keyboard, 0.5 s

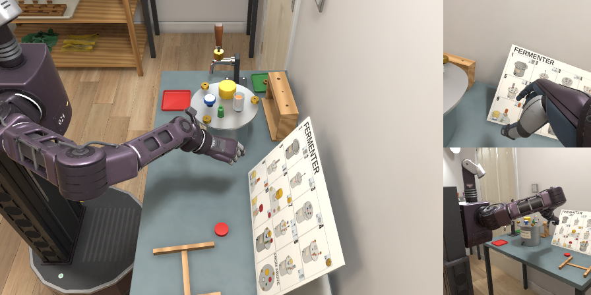R 31 791 652, 21 91 36, 97 -14 -21, 35, tips 13 7 105, 13 72 105, 5 37 63, -8 34 56, -18 33 50. Base. Camera 1722, 1 76 65, 100 -1 0

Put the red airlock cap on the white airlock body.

> a15 f59 s98 k2 q7 j5
